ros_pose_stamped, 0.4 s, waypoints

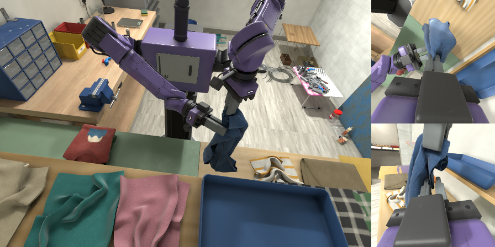R 495 205 1187, 51 86 -3, 82 -47 34, 16. L 483 207 1274, 0 0 -100, 87 50 0, 5. Base. Camera 913 91 1686, -65 -2 -76, -11 99 6
right_pose: {position: {x: 0.4948, y: 0.2050, z: 1.1873}, orientation: {x: -0.551, y: -0.458, z: -0.656, w: 0.237}}
right_gripper: {position: 0.0157}
left_pose: {position: {x: 0.4828, y: 0.2072, z: 1.2737}, orientation: {x: 0.502, y: 0.865, z: -0.001, w: 0.000}}
left_gripper: {position: 0.0050}
base: {forward: 0.0000, left: 0.0000, turn_left: 0.000}

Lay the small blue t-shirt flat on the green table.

right_pose: {position: {x: 0.4914, y: 0.2067, z: 1.1851}, orientation: {x: -0.551, y: -0.458, z: -0.656, w: 0.237}}
right_gripper: {position: 0.0024}
left_pose: {position: {x: 0.4827, y: 0.2070, z: 1.2737}, orientation: {x: 0.502, y: 0.865, z: -0.001, w: 0.000}}
left_gripper: {position: 0.0045}
